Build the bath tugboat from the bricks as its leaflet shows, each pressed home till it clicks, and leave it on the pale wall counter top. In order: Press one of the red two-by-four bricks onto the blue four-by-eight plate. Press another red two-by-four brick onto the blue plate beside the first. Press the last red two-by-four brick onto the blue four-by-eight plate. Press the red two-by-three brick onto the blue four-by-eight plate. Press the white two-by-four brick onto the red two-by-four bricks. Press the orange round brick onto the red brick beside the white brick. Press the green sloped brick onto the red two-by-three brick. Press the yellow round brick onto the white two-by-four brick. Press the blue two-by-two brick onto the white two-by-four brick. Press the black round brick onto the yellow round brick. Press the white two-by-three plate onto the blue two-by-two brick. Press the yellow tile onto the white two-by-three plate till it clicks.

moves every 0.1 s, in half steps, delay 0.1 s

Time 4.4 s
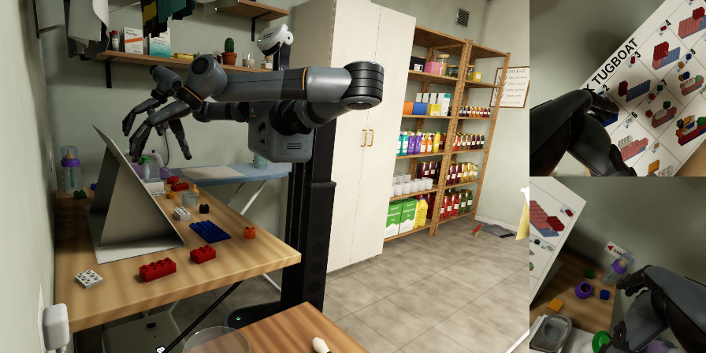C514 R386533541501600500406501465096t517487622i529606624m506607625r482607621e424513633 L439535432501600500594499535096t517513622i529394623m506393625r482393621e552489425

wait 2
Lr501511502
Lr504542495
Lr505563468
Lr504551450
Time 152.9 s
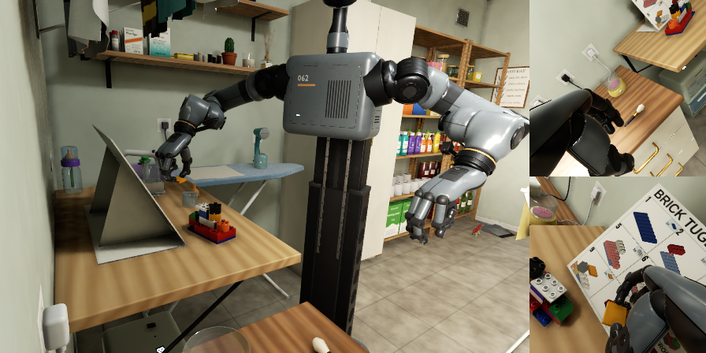C514 R444559457504600503441505420014t516525608i526566609m506545564r486543556e448512563 L581557386500600500593500538041t517482623i526424624m506425624r487460567e664509459

R590534446495538507500
R566530462497526507500
R539524479499514504500
R515516493
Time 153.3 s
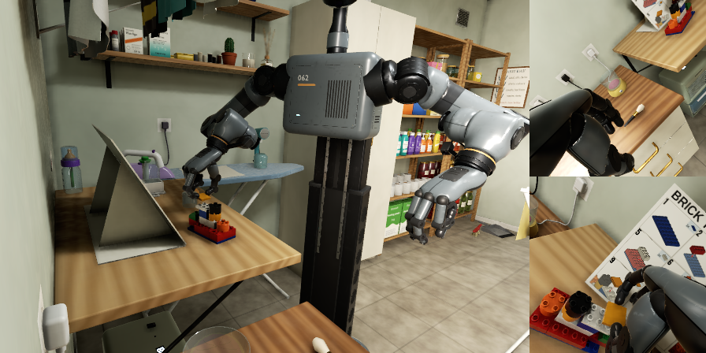C514 R461566447500600500423500437014t516525608i526566609m506545564r486543556e453530548 L582558386500600500593500538041t517482623i526424624m506425624r487460567e664509459

Rt505519491i499484491
R498502500500500498500t505514494i499488494m500501499r500501499
R498500500t504509496i499492497
hold
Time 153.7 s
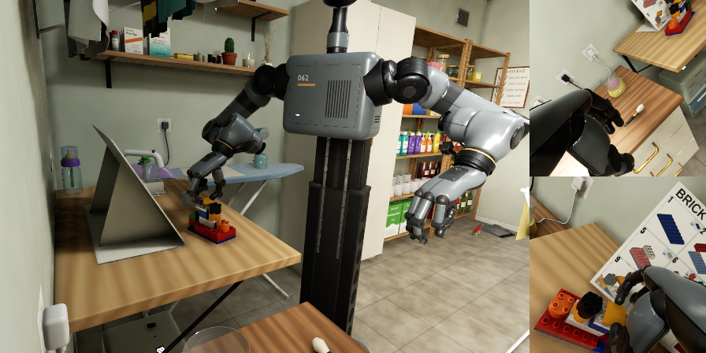C514 R462568446500600500422500438014t517525609i526566609m506545563r486543556e454530548 L581557386500600500593500538041t517482623i526424624m506425624r487460567e664509459

hold
Ri499491496r500499501
hold
R498500502
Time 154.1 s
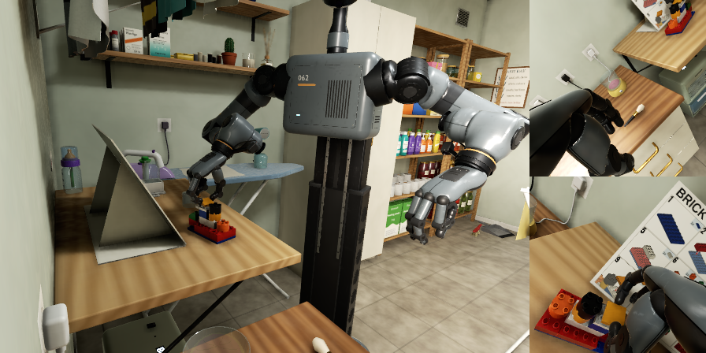C514 R462568446500600500422500438014t518525608i526566610m506546563r486543556e454530548 L581557386500600500593500538041t517482623i526424624m506425624r487460567e664509459

hold
hold
hold
R502500498492498491500
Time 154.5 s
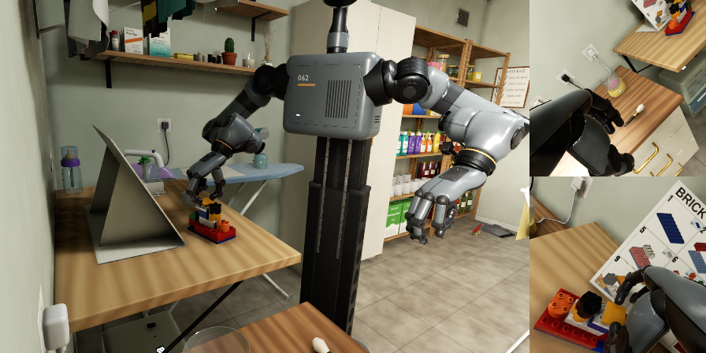C514 R462568446500600500422500438014t518525608i526566610m506546563r486543556e454530548 L581557386500600500593500538041t517482623i526424624m506425624r487460567e664509459

R502500498483494483500
R502502498478494479500
R504504497480494479500t502510496i499490495e507482541
R504506497488496488500t502509496i499491495
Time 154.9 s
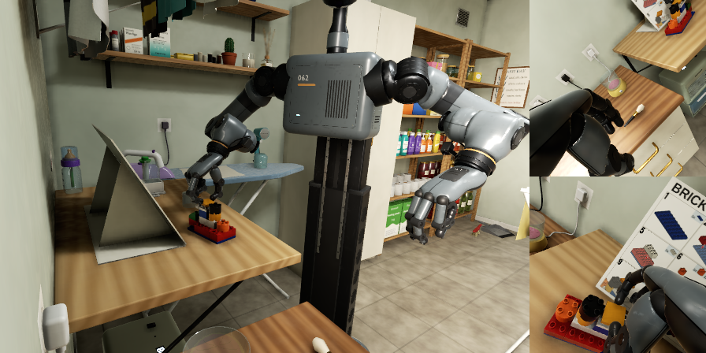C514 R463568445515598487425503434014t518525608i526566610m506546563r486543556e455527557 L581557387500600500593500538041t517482623i526424624m506425624r487460567e664509459

R502506498
R500506498
R500506500
hold
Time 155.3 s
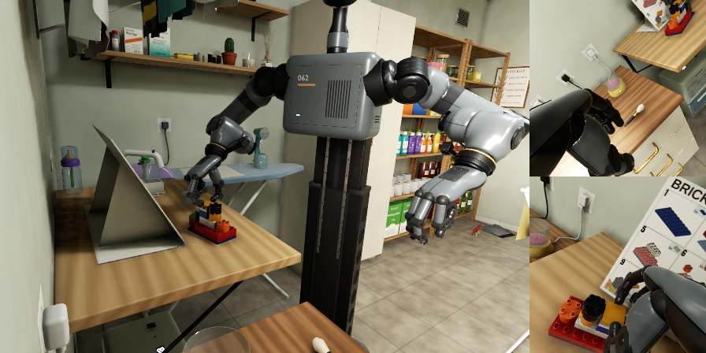C514 R464569445516597485425502434014t518525608i526566609m506546563r486543556e456527558 L581557386500600500593500538041t517482623i526424624m506425624r487460567e664509459

hold
R500508500
R500514500
R500516500t501510496i499490495
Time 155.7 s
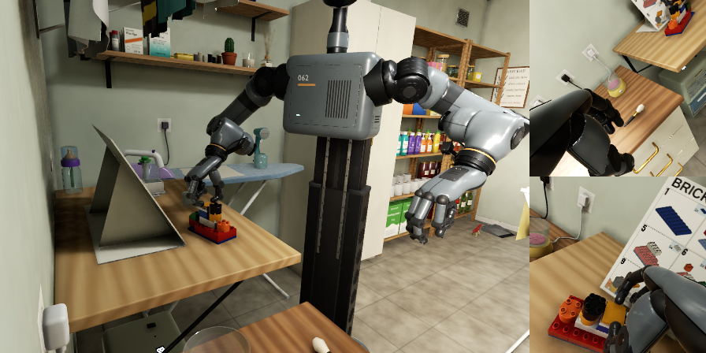C514 R464570445516597484425502434015t518525608i526567609m506546563r486543556e456527558 L581557387500600500593500538041t517482623i526424624m506425624r487460567e664509459

R500518500t502512496i499488495
R500516500t502514495i499486494
Rt502515495i499484493
R500508500t502517493i498482491
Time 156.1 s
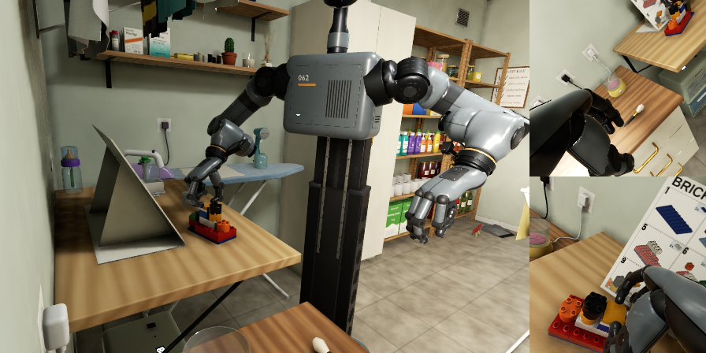C514 R464570445516597484425501434015t518525607i526567609m506546563r486543556e456527558 L582557387500600500593500538041t517482623i526424624m506425624r487460567e664509459

R500502500t502519492i498481490
R500496500
R500490500
Rt503518493i498482491
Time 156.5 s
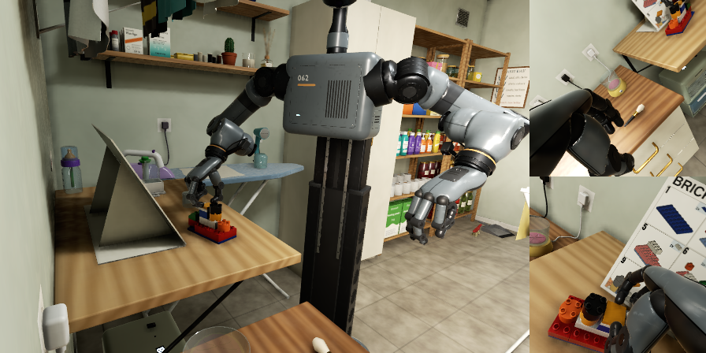C514 R464570445517597485425503434014t517525608i526567609m506546563r486543556e456527558 L581557386500600500593500538041t517482623i526424624m506425624r487460567e664510459

Rt503513495i499486493r500501499
Rt502508497i499491496
hold
Rt502509497
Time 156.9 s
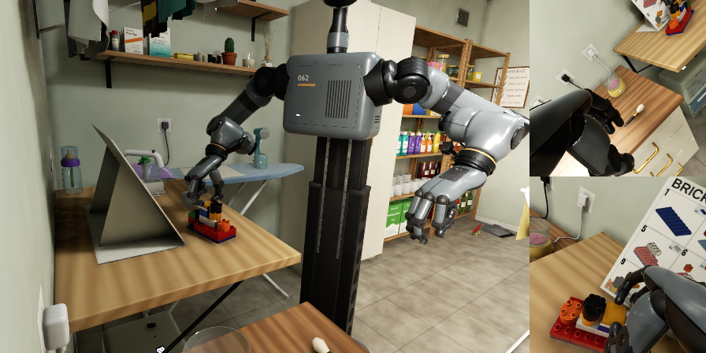C514 R464569445516597485425502434014t517525608i526566609m506546563r486544555e456527558 L581557386500600500593500538041t517482623i526424624m506425624r487460567e664509459

Rt501505498i499495498
R500504502t500501500i500499500
R500506502t500499500i500501500
R500504500t500498500i500502500
Rt500497500i500503500
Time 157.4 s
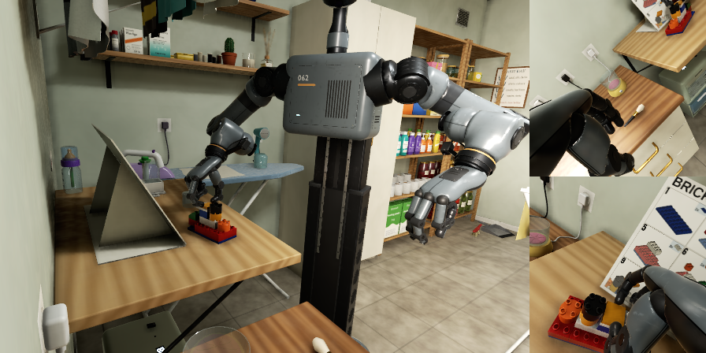C514 R464570445516598485425502434015t517524608i526567609m506546563r486544555e456527558 L581557386500600500593500538041t517482623i526424624m506425624r487460567e664509459

Rt500494500i501507500m500499504r500498504
R500496500t500494500i501507499m500498507r500499505
R500488500m500498507r500499505
R500486500i500502500m500499507r500499505
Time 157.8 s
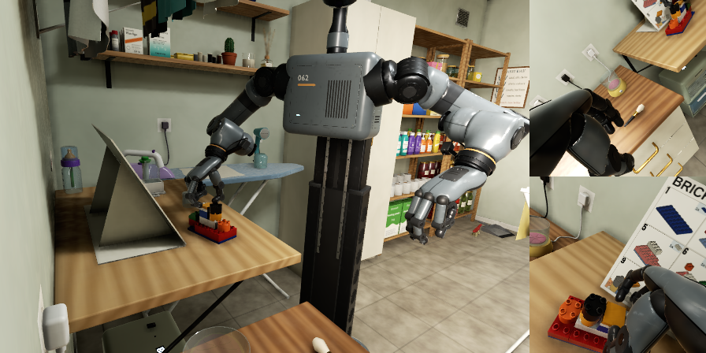C514 R464569445516597485425502434024t517518608i526574609m506544568r487542559e456527558 L581557386500600500593500538041t517482623i526424624m506425624r487460567e664509459

R500492500m500500505r500499505
Rr500499505
Rm500501502r500499503
hold
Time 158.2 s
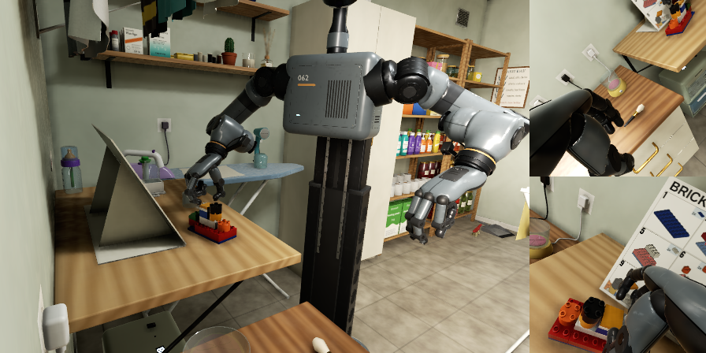C514 R464568445516597485425502434025t517517608i527575609m506543574r487541566e456527558 L581557386500600500593500538041t517482623i526424624m506425624r487460567e664509459

R500494500t500495502i500505502m500500501
R502480500t500490509i501510510
R508460497t500490511i501509510e486494488
R518440489t500493508i500504507e485502472
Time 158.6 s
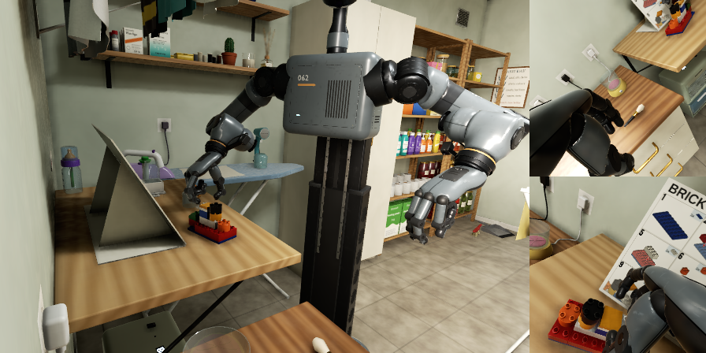C514 R464565445517597485425502434036t517510614i527583616m506544575r487540566e454526556 L581557386500600500593500538041t517482623i526424624m506425624r487460567e664510459

R527432481i500502503e527552455
R529440479e581598441
R527452481e598598432
R526458483e577568432
